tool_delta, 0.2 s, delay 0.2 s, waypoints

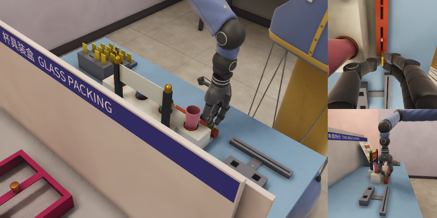R 227 869 954, 0 100 3, 70 -2 71, 0, tips 0 -12 176, 15 10 178, -15 11 178. Base. Camera 942, 4 65 76, 100 -6 0

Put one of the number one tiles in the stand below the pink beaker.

R500500489500500499508t500495500i500505500m500505500 B500501500
